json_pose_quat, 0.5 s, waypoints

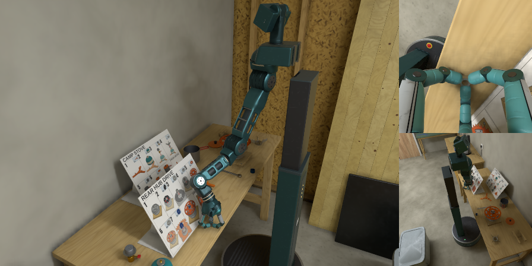R 161 397 -3, 1 0 -100, 100 -6 1, 13, tips 0 -15 135, 12 7 135, -13 7 135. Base. Camera -340 1358 996, 45 -79 -42, -87 -49 -2
{"arm": {"position": [0.161, 0.397, -0.003], "rotation": [0.002, 0.729, 0.685, 0.003], "gripper": 0.013, "thumb": [0.000, -0.015, 0.135], "index": [0.012, 0.007, 0.135], "middle": [-0.013, 0.007, 0.135]}, "base": [0.000, 0.000, 0.000]}

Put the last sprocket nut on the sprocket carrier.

{"arm": {"position": [0.161, 0.397, 0.012], "rotation": [0.001, 0.730, 0.683, 0.003], "gripper": 0.000, "thumb": [0.000, -0.012, 0.133], "index": [0.006, 0.003, 0.131], "middle": [-0.007, 0.004, 0.131]}}
